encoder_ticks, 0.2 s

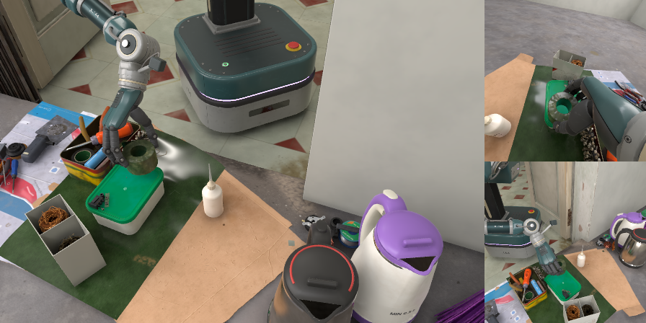R joints -37 62 9 121 9 -62 119, 399 -426 142, 41 15 -90, 34 -94 0, 64, tips 14 8 124, 21 87 125, 4 87 125, -13 81 122, -27 83 109. Torso joints 164. Camera 1061 -455 785, -62 26 -74, 40 92 -1
1624,2755,2150,3421,2155,1339,3399,64,14,8,124,21,87,125,4,87,125,-13,81,122,-27,83,109,164

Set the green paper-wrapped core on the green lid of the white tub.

1624,2763,2159,3364,2170,1392,3386,50,18,40,119,20,68,125,4,76,124,-12,78,122,-28,84,109,164
